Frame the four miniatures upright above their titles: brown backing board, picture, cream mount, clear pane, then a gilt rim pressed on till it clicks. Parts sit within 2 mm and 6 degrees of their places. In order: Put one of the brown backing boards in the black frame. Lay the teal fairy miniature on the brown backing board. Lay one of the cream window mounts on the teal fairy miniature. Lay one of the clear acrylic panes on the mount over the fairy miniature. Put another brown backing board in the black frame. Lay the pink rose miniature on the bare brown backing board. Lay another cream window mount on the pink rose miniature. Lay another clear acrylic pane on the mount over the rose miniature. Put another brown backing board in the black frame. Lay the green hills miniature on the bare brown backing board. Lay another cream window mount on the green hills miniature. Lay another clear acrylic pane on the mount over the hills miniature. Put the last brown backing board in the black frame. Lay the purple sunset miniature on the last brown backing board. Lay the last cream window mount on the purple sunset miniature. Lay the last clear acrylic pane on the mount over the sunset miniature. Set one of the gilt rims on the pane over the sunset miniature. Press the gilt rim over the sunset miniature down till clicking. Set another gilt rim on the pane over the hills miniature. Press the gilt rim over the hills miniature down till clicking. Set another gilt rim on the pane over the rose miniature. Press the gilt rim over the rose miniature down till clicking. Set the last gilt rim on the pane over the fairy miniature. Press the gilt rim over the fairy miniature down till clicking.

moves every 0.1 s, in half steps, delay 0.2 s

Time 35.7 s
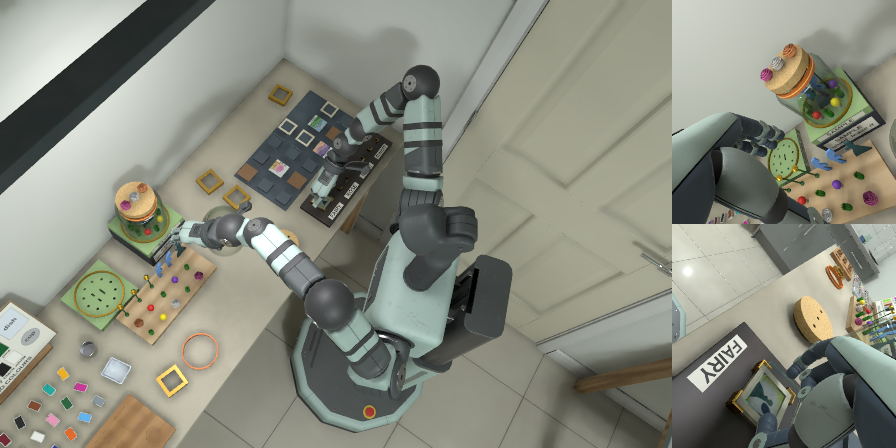C566 R542873430500600500443500418026t513513591i513566592m505538554r492535549e590765457 L462816370501600500596499471080t513510603i518411604m503411605r489410602e531741313

hold
hold
R501502498502498499500
R501506498
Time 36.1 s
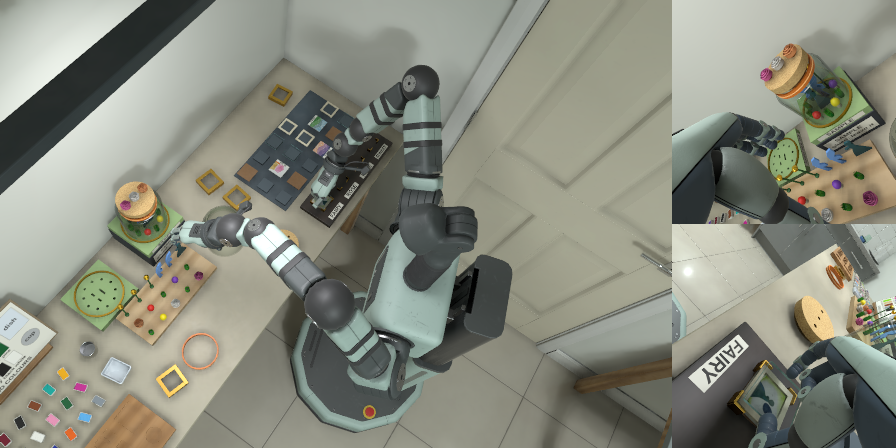C566 R542873430500600500443500418026t513513591i513566592m505538554r492535549e590765457 L462816370501600500596499471080t513510603i518411604m503411605r489410602e531741313

R501506498500498500500
R501506498
R499504498
R499502498
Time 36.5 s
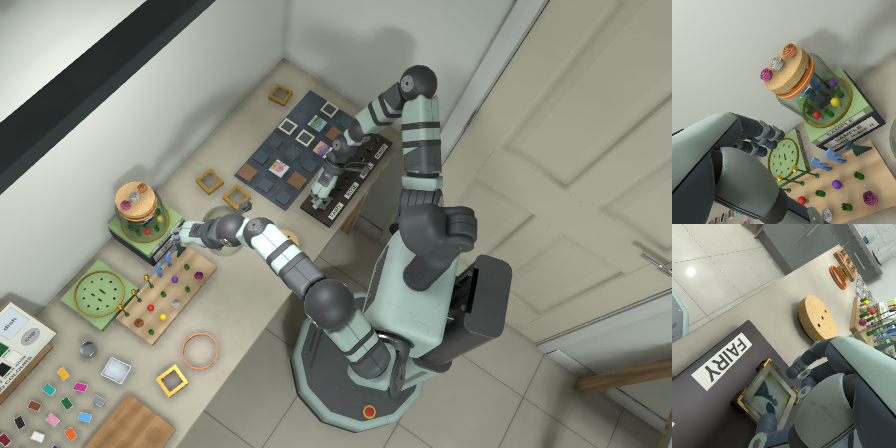C566 R542875430500600500444500417026t513513591i513566592m505538554r492535549e589766458 L462816370501600500596499471080t513510603i518411604m503411605r489410602e531741313

R501500498
hold
hold
hold
